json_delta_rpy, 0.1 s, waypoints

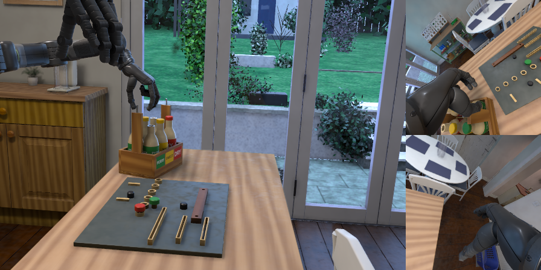R 595 -287 461, 0 0 -100, 94 -34 0, 96, tips 15 -12 123, 21 106 124, 4 106 125, -13 107 122, -28 104 102. L 422 433 260, 0 -2 -100, -100 -9 0, 37, tips 14 -21 124, 24 -73 125, 6 -73 125, -10 -40 66, -22 -39 59. Base. Camera 898 -899 494, -19 96 -23, 98 21 4

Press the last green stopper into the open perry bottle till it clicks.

{"right": {"position": {"x": -0.3, "y": 0.5, "z": 0.3}, "rotation": {"roll": 0.3, "pitch": 0.2, "yaw": 0.1}, "thumb": {"thumb_x": -0.1, "thumb_y": 0.0, "thumb_z": 0.0}}, "left": {"position": {"x": 25.1, "y": -43.8, "z": -23.7}, "rotation": {"roll": -0.5, "pitch": -0.5, "yaw": 0.0}, "thumb": {"thumb_x": 0.1, "thumb_y": 0.2, "thumb_z": 0.0}, "index": {"index_x": -0.5, "index_y": 0.0, "index_z": 0.0}, "middle": {"middle_x": -0.1, "middle_y": 0.1, "middle_z": -0.1}, "ring": {"ring_x": 0.0, "ring_y": 0.1, "ring_z": 0.0}, "little": {"little_x": 0.3, "little_y": 0.0, "little_z": 0.1}}}
